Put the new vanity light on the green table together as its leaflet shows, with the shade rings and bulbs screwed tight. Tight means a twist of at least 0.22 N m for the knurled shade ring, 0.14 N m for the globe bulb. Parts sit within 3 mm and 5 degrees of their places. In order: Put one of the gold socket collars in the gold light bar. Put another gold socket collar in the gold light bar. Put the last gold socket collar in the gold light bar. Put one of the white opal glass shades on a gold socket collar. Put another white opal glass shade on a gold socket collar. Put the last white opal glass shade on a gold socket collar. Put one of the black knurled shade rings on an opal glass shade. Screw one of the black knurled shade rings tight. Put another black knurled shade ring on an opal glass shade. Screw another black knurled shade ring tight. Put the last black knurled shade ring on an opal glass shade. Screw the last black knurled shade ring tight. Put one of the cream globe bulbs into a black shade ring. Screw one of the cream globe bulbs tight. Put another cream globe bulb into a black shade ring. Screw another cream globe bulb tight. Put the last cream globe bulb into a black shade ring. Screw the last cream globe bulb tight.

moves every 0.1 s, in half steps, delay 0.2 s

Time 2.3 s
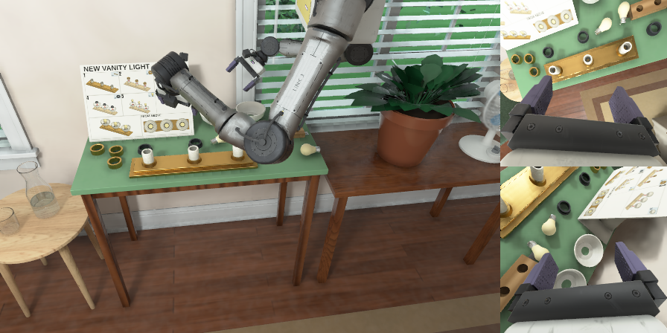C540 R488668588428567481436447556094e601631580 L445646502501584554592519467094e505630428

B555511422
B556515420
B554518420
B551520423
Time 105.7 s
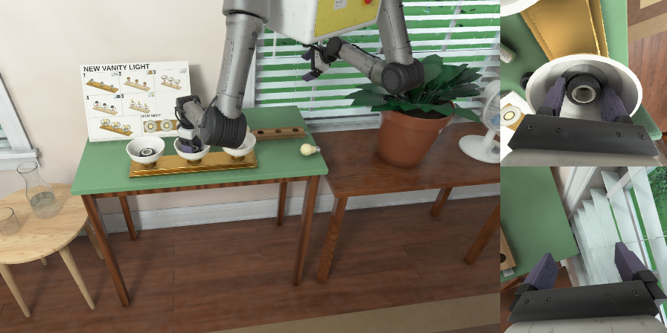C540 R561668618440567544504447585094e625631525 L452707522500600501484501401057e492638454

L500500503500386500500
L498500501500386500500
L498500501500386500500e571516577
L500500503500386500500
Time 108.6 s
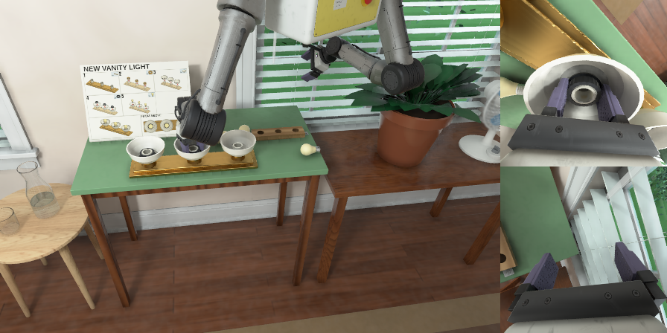C540 R560668618440567544504447585094e625631525 L452708522500600501408500460049e466628449

L500498500500622500500
L500498500498620501500
L500498500500620503500
L500498500501620502500
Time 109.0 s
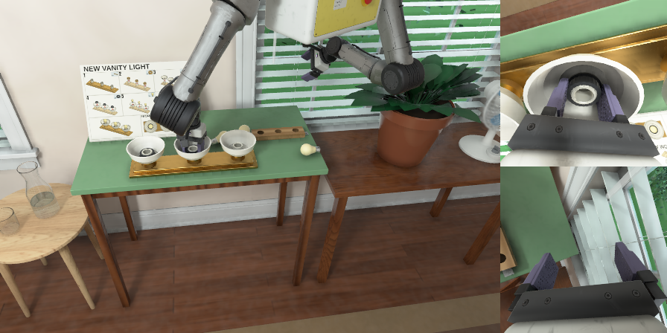C540 R561668618440567544504447585094e625631525 L452708522500600501411500545049e452620452

L500498500501622502500
L498498501501622502500
L498498501501622502500
L498498501501620502500
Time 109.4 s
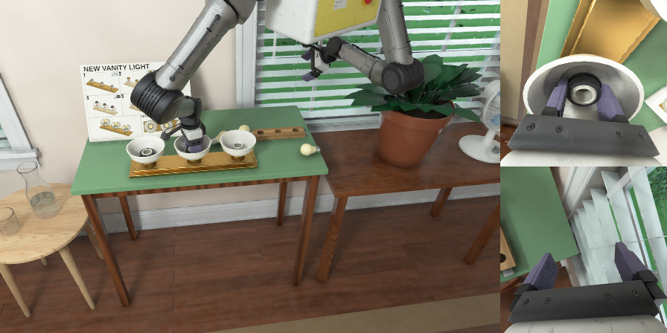C540 R561668618440567544504447585094e625631525 L452708522500600500477500597049e442615456

L498498501501620502500
L498498501501622502500
L500498503501622502500
L500498503503622500500
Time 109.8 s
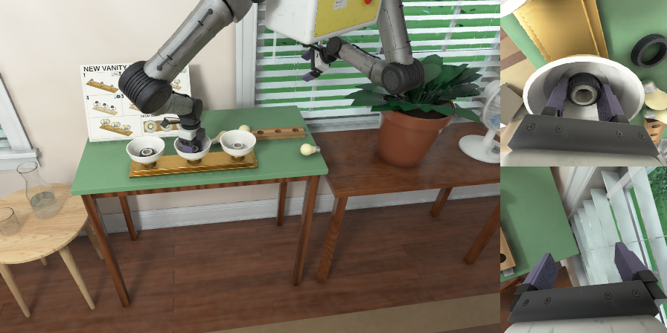C540 R561668618440567544504447585094e625631525 L452708522500600500560500580049e435610461

L500498503503622500500
L500498503501612502500e483486517
L500498503500574500500
hold
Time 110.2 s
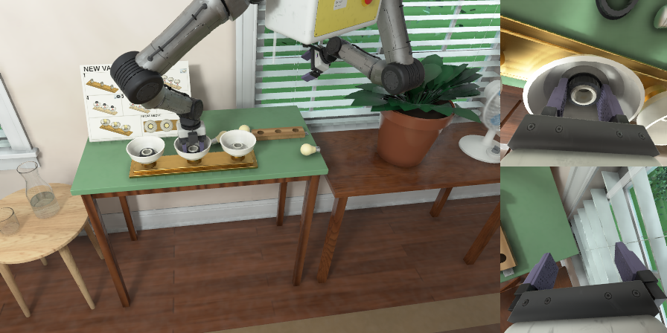C540 R561668618440567544504447585094e625631525 L452708522500600501600500506050e430607465

hold
hold
hold
L501498502500504500510
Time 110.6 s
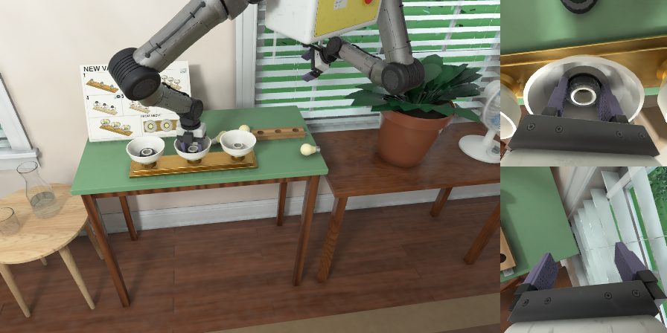C540 R561668618440567544504447585094e625631525 L452708522500600500599500485048e430607466

L501498502500504500509
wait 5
L500500500
L499498498
L499478498
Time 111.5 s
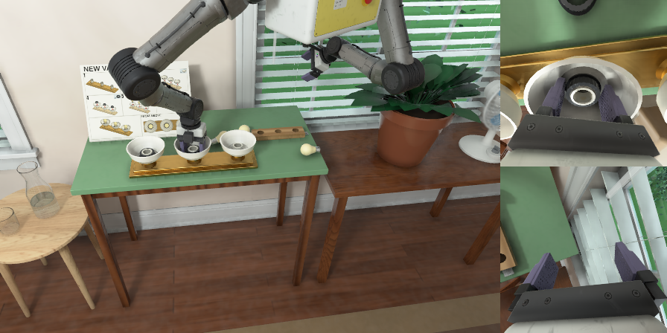C540 R561668618440567544504447585094e625631525 L452708522500600501599500484057e430607466

L500450500
L497418507500498500500
L497400520500494500510
L493416559500482500500
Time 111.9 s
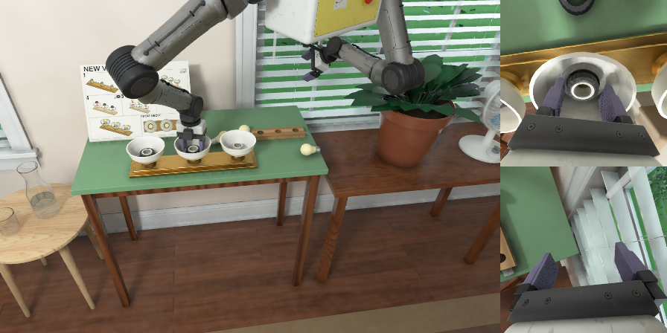C540 R561668618440567544504447585094e625631525 L452701522500600501599500483057e427601463

L490448597500472500500
L492488621499466498500
L490516615499468498500
L492544586500476500500
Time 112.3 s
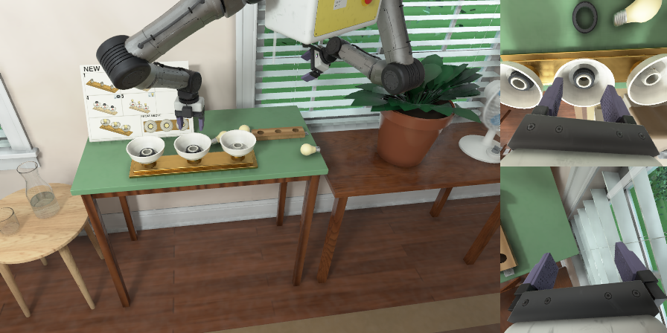C540 R561668618440567544504447585094e625631525 L451686537500600501600500498067e425603471

L495562555500484500500
L498574526500492500500
L500576510501496502500
L501568502
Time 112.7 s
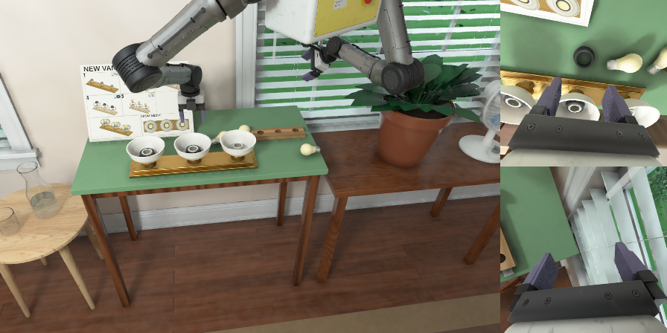C540 R561668618440567544504447585094e625631525 L449696553500600500599500514067e429613484

L500554500
L500530500
L499510498
hold
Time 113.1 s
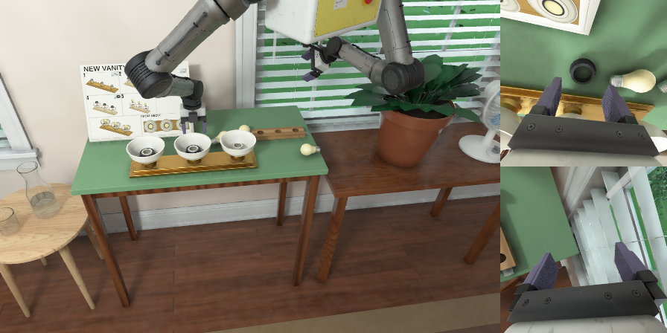C540 R561668618440567544504447585094e625631525 L449709554500600500599500515067e433618487

hold
L500516500
L499534498499500498500
L502544499
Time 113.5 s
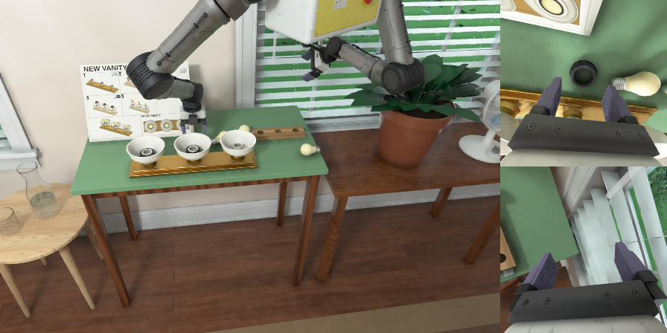C540 R561668618440567544504447585094e625631525 L449710553500600501599500515067e434618487

L500542500
L500540500
L499534498500500500475
L500520500
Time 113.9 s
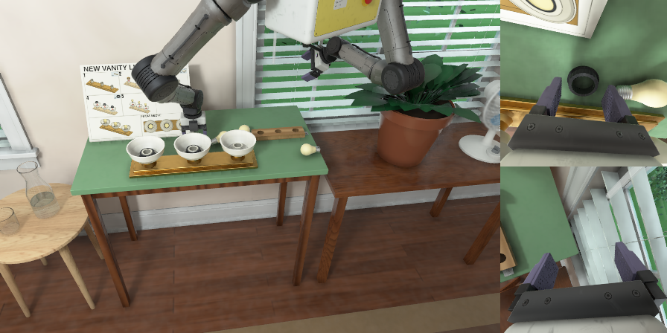C540 R561668618440567544504447585094e625631525 L449719553500600500599500515067e437622491

hold
hold
hold
hold
